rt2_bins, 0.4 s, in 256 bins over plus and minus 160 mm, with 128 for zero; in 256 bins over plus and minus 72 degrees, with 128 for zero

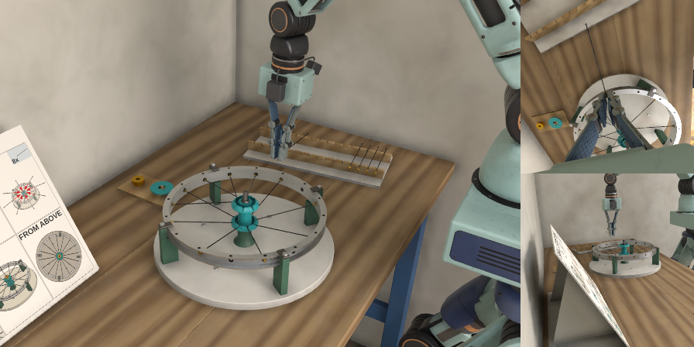R 495 -17 146, 3 3 -100, -100 0 -3, 5. Base. Camera -19 967 752, 42 -75 -51, -86 -51 3

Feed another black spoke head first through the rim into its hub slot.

0 154 215 139 132 126 121 255 128 128 128
